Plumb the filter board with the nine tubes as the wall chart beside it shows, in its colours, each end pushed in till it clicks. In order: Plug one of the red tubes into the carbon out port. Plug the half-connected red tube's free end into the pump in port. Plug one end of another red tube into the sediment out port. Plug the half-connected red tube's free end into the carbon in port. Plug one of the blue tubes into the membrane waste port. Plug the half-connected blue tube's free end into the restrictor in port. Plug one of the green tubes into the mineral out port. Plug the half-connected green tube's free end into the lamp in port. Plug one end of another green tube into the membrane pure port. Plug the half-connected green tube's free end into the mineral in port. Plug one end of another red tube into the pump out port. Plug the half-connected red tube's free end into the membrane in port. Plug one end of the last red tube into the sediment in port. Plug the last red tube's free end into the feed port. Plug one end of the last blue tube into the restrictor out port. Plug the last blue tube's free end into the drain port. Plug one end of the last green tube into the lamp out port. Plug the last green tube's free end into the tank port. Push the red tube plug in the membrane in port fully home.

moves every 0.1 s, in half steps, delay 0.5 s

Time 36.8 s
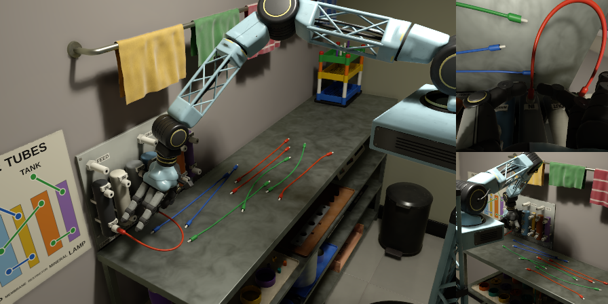C528 R443688522478598499451489414017t500479658i530624657m500519660r470623659e537548566

R614518558502434491500e569516587
R613518557502432491500e568516578
R613518557505430491500r500503497e566512569
R614518558506430492500e563508559
R613518557505432494500e562502551
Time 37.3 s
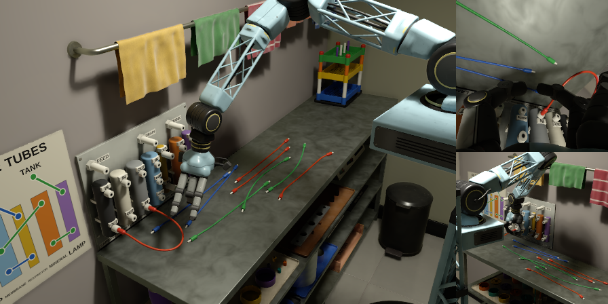C528 R474690536486599491497491400017t500479658i530625657m500519660r470621660e554543589

R613518557506434495500r500503497e558494543
R614518558506440495500e557488537
R613518557506444495500r500503497e555488533
R605518551505450496500r500506494e550486526
R594518545504458498500e544484519
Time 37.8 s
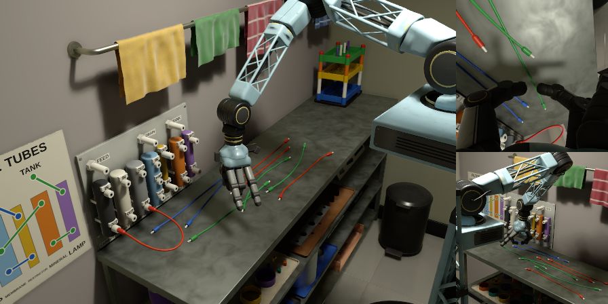C528 R505694551498599490558493419017t500479658i530625657m500519660r470619662e572545607

R571522535504470498500e529498515
R544522524504482498500e515504509
R521514512501492498500e505504504
R508504503501498498500e500502500
hold
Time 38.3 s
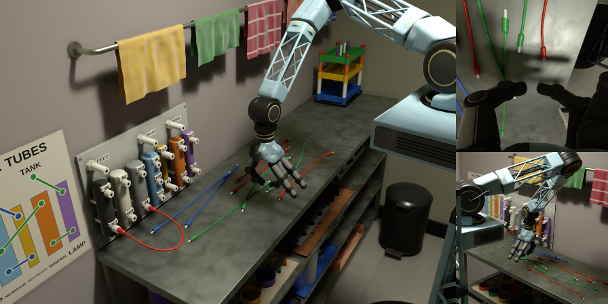C528 R531699564504600495588494454017t500479658i530625657m500519660r470618663e587541615

hold
R501522511502500501500
R504542521502498504500
R505548519501498506500e503538515
R505544516502500507500e505538514
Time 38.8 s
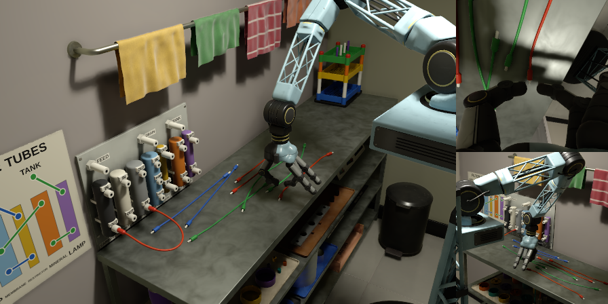C528 R540702569505600498593495465017t500479658i530625657m500519660r470619662e589541616

R504540511e500536510
R502532504502500504500t500502500m500499500e498530506
R500518503t500505500m500495500e499516504
Re499506502
hold
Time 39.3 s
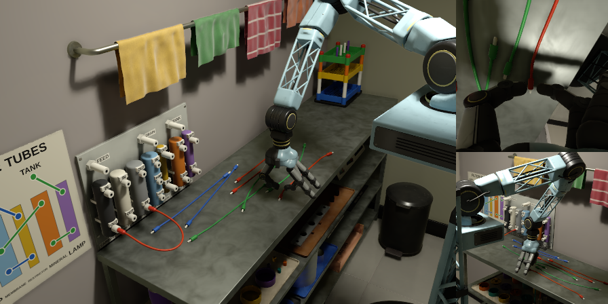C528 R541712573502600499594498465017t500479658i530625657m500519660r470619662e589549619

Rt500503500m500496500
Rt500503501m500496501
Rt500503501m500496501
Rt500504500m500496500
Rt500504500m500495500
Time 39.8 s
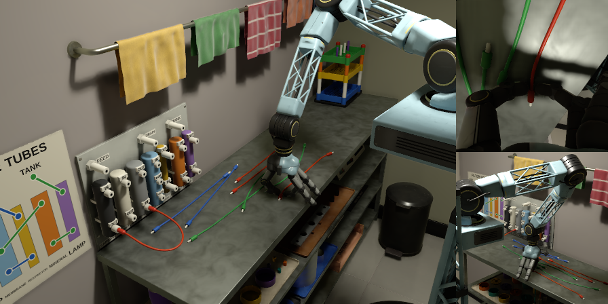C528 R541716573500600500594500466009t500483657i530625657m500515660r470619662e589552620

Rt500500499m500494500
Rt500501499m500498499
Rt500504498i500497502m500494497r500504496
Rt500508496i500493506m500491494r500501500
Rt500509496i500493506m500488493r500496503
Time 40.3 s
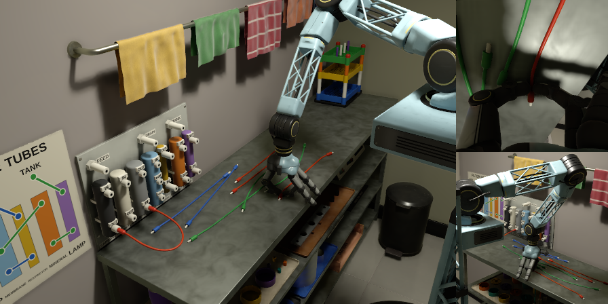C528 R541716573500600500594500466002t500486658i530625657m500511660r470619662e589552620

Rt500508496i500492506r500494505
Ri500492506r500492506
Ri500492506r500492505
Rr500494504
R496496499i500492506r500494504
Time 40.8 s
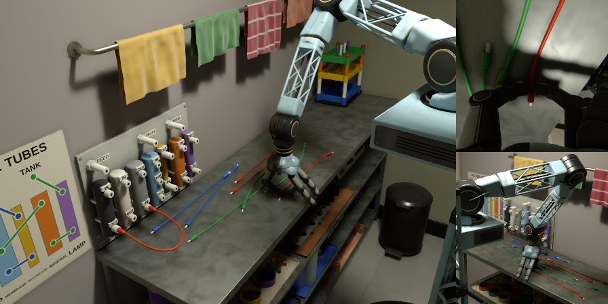C528 R541716573500600500594500466000t500487658i530619661m500510660r470618663e589552620

R488480493500504500500r500493504
R475462483500510500500i500492506r500495503
R455448467500520500500i500492505e487472485
R437444454498530499500t500506496i500492505m500489494r500497501e476478479
R419452445497538498500t500507496e458490473
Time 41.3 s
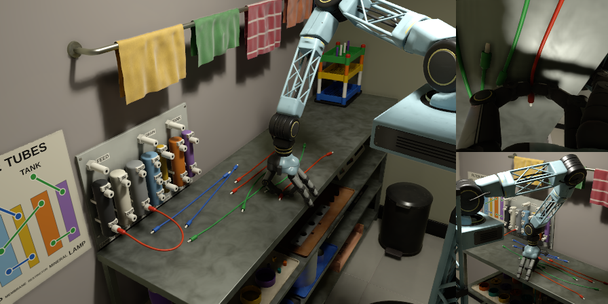C528 R542716573501600500594499465000t500487658i530617664m500509660r470608670e589552619

R405464439496544499500i500495503r500497501e446500466
R402474434496546499500r500496502e440512463
R402478434497548498500r500495502e438516462
R399478434497548500500e438518459
R399480434497548500500i500499500e439516455
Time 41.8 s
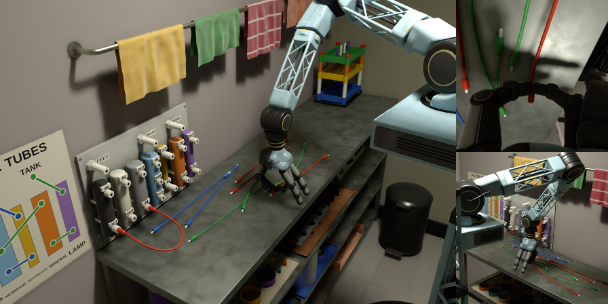C528 R530704565501600499586499448000t500487658i530605672m500509660r470601674e582546614

R402480434497548500500e440514451
R400478433496548502500i500499500e442514450
R401478436496548502500i500497501e443510446
R401480436496548502500i500496502e443514443
R400484433496546502500i500496502e444514439
